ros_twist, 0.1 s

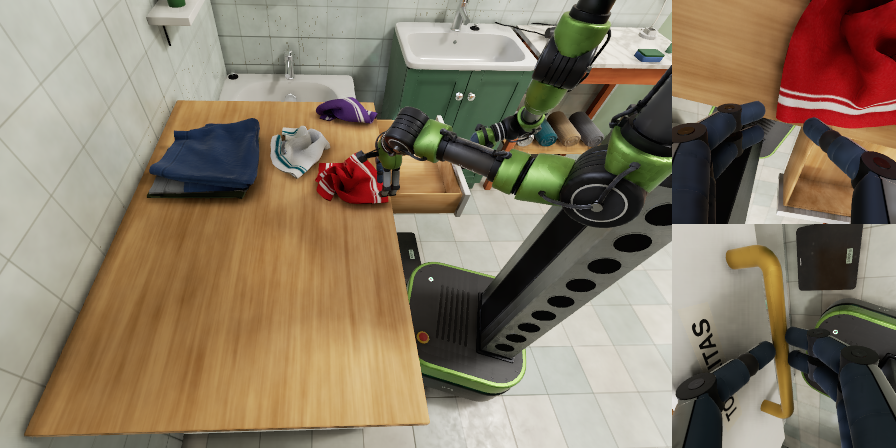R 191 -326 750, 42 13 -90, -85 -28 -44, 8, tips 0 -16 144, 12 9 146, -12 10 147. L 422 37 913, 0 0 -100, 47 -88 0, 33, tips 0 25 145, 12 -24 146, -12 -24 146. Base. Camera 380 705 1564, 15 -60 -78, -96 -28 3

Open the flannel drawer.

right_twist: {linear: {x: -0.011, y: -0.006, z: 0.009}, angular: {x: 0.00, y: 0.00, z: 0.00}}
right_gripper: {position: 0.013}
right_thumb: {thumb_x: 0.000, thumb_y: -0.019, thumb_z: 0.001}
right_index: {index_x: 0.000, index_y: 0.015, index_z: 0.001}
right_middle: {middle_x: 0.000, middle_y: 0.015, middle_z: 0.001}
left_twist: {linear: {x: -0.002, y: -0.003, z: 0.001}, angular: {x: 0.00, y: 0.00, z: 0.00}}
left_gripper: {position: 0.032}
left_thumb: {thumb_x: 0.000, thumb_y: 0.000, thumb_z: 0.000}
left_index: {index_x: 0.000, index_y: 0.000, index_z: 0.000}
left_middle: {middle_x: 0.000, middle_y: 0.000, middle_z: 0.000}
cmd_vel: {linear: {x: 0.000, y: 0.000}, angular: {z: 0.00}}
